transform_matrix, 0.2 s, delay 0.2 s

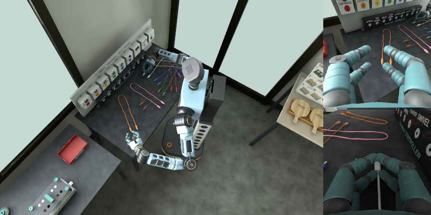R 492 -346 27, 32 90 -31, 94 -33 0, 0, tips 19 -5 130, 19 4 130, -19 10 131, -19 -6 131. L 402 359 255, 58 -69 -42, -76 -64 0, 22, tips 19 19 131, 19 -19 131, -19 -19 131, -19 19 131. Base. Camera 122 842 1731, 7 -45 -89, -98 -21 3
right matrix: 0.101 0.944 0.315 0.492 0.295 -0.331 0.896 -0.346 0.950 0.003 -0.311 0.027; gripper: 0.000; thumb: 0.019 -0.005 0.130; index: 0.019 0.004 0.130; middle: -0.019 0.010 0.131; ring: -0.019 -0.006 0.131
left matrix: 0.271 -0.765 0.585 0.402 -0.323 -0.645 -0.693 0.359 0.907 -0.001 -0.422 0.255; gripper: 0.022; thumb: 0.019 0.019 0.131; index: 0.019 -0.019 0.131; middle: -0.019 -0.019 0.131; ring: -0.019 0.019 0.131
base: 0.000 0.000 0.000

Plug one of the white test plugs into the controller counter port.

right matrix: 0.135 0.918 0.373 0.494 0.316 -0.397 0.862 -0.343 0.939 0.001 -0.344 0.058; thumb: 0.019 0.015 0.118; index: 0.019 -0.026 0.108; middle: -0.019 -0.025 0.108; ring: -0.019 0.026 0.109
left matrix: 0.270 -0.765 0.585 0.403 -0.324 -0.644 -0.693 0.358 0.907 -0.002 -0.422 0.255
